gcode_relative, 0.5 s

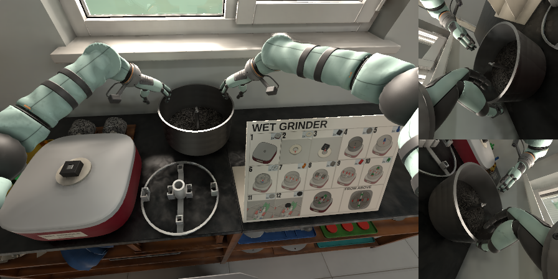R 679 -138 183, 34 -6 -94, 17 99 0, 28, tips 13 19 104, 18 59 105, 3 60 105. L 679 123 178, 34 6 -94, -18 98 0, 50, tips 13 -8 104, 18 -71 105, 3 -71 105. Base. Camera 159 -7 560, 65 -7 -75, -8 -100 1

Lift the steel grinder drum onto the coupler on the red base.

T1 G91 G1 X1.3 Y-3.5 Z-41.1
T2 G91 G1 X1.0 Y-2.7 Z-52.0 A0.0 B0.0 C0.0 S31.9
T2 M100 (thumb) 0.3 -9.3 -0.2
T2 M100 (index) 0.0 10.3 -0.2
T2 M100 (middle) 0.0 9.7 -0.1
